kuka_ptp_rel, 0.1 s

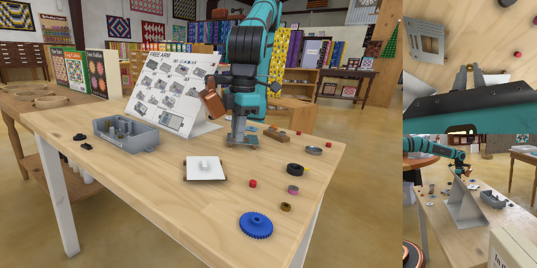R joints -16 7 101 0 71 56, 696 180 66, 0 0 -100, 64 77 0, 16. Base. Camera 1200 398 277, -78 -52 -36, -56 82 4

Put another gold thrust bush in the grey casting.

PTP_REL {A1 2.18, A2 0.45, A3 -0.61, A4 0.01, A5 0.17, A6 -2.18}
GRIP(0.0)
